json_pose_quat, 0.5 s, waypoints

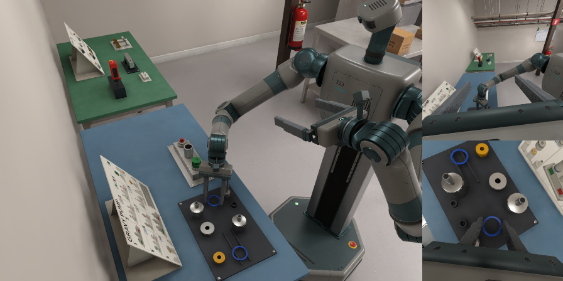R 638 -217 31, 26 20 -94, 60 -80 0, 56. L 547 37 576, -24 -92 -31, -97 22 9, 128. Base. Camera 1185 405 1076, -50 -57 -65, -75 66 -1
{"right": {"position": [0.638, -0.217, 0.031], "rotation": [0.053, -0.934, -0.314, -0.159], "gripper": 0.056}, "left": {"position": [0.547, 0.037, 0.576], "rotation": [0.481, 0.525, -0.616, 0.338], "gripper": 0.128}, "base": [0.000, 0.000, 0.000]}

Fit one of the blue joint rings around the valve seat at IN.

{"right": {"position": [0.609, -0.315, 0.122], "rotation": [0.038, -0.960, -0.224, -0.162], "gripper": 0.046}, "left": {"position": [0.547, 0.037, 0.577], "rotation": [0.480, 0.525, -0.616, 0.339]}}
